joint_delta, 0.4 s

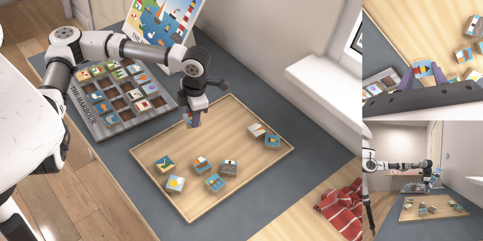R joints -51 88 87 115 91 94 -37, 683 -49 88, 0 0 -100, -44 -90 0, 44. Torso joints 581. Base. Camera 100 -552 982, 47 44 -76, 71 -71 3

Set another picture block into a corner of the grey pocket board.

R418479500496518510181490 T509 B500500500
